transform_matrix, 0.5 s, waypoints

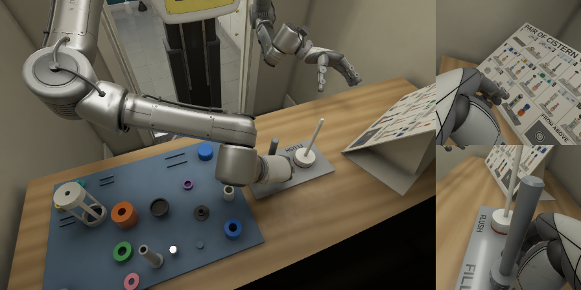R 563 41 36, -38 11 -92, 28 96 0, 44, tips 14 21 134, 26 81 135, 7 81 135, -11 43 71. L 399 361 133, 89 -6 -46, -7 -100 0, 104, tips 9 10 133, 25 -112 135, 6 -113 135, -11 -113 131. Base. Camera 845 -191 600, -59 18 -79, 33 94 -3
right matrix: -0.881 0.283 -0.378 0.563 0.260 0.959 0.112 0.041 0.394 0.000 -0.919 0.036; gripper: 0.044; thumb: 0.014 0.021 0.134; index: 0.026 0.081 0.135; middle: 0.007 0.081 0.135; ring: -0.011 0.043 0.071
left matrix: 0.457 -0.069 0.887 0.399 -0.034 -0.998 -0.060 0.361 0.889 -0.003 -0.458 0.133; gripper: 0.104; thumb: 0.009 0.010 0.133; index: 0.025 -0.112 0.135; middle: 0.006 -0.113 0.135; ring: -0.011 -0.113 0.131
base: 0.000 0.000 0.000

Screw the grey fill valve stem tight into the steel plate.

right matrix: -0.807 -0.467 -0.361 0.561 -0.428 0.884 -0.187 0.044 0.407 0.004 -0.914 0.038; thumb: 0.013 0.020 0.134
left matrix: 0.457 -0.070 0.887 0.399 -0.033 -0.998 -0.062 0.362 0.889 -0.001 -0.458 0.132; middle: 0.007 -0.113 0.135
